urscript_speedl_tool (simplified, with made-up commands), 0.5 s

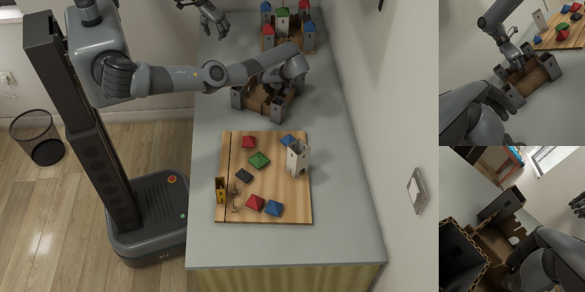R 118 1175 1246, 8 97 23, -87 -4 48, 1, tips 17 37 124, 24 54 125, 6 55 125, -13 41 58. L -106 1040 1468, 1 100 0, -86 1 51, 45, tips 17 -16 123, 26 -78 124, 6 -78 124, -15 -78 121. Base. Camera 1232, -6 77 64, 100 8 0

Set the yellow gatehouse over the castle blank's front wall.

right: speedl(in_tool([0.000, 0.000, 0.000, 0.00, 0.00, 0.00]), a=5)
right: rq_move(214)
right: set_thumb([0.000, -0.012, 0.000])
right: set_index([0.002, 0.016, -0.001])
right: set_middle([0.000, 0.016, 0.000])
right: set_ring([0.000, -0.001, 0.012])
left: speedl(in_tool([0.000, 0.000, 0.000, 0.00, 0.00, 0.00]), a=5)
left: rq_move(134)
left: set_thumb([0.000, 0.000, 0.000])
left: set_index([0.000, 0.000, 0.000])
left: set_middle([0.000, 0.000, 0.000])
left: set_ring([0.000, 0.000, 0.000])
set_base([0.000, 0.000, 0.000])
